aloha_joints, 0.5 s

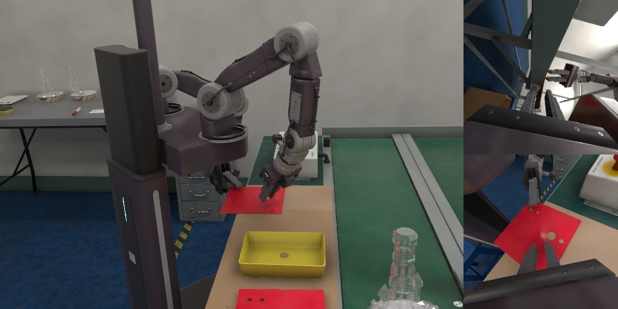R joints 68 49 137 26 29 -5, 151 -264 34, 0 57 -82, 100 0 0, 20. L joints -16 107 109 95 93 55, 153 -109 1, -17 -99 -1, 1 -1 100, 22. Torso joints 626. Camera -670 -1304 661, 53 78 -35, 81 -58 -6
[-0.271, 1.865, 1.908, 1.658, 1.622, 0.953, 0.20, 1.187, 0.860, 2.396, 0.459, 0.504, -0.085, 0.18, 0.626]

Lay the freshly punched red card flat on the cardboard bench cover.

[-0.272, 1.864, 1.909, 1.659, 1.622, 0.952, 0.20, 1.185, 0.893, 2.386, 0.483, 0.483, -0.110, 0.18, 0.626]
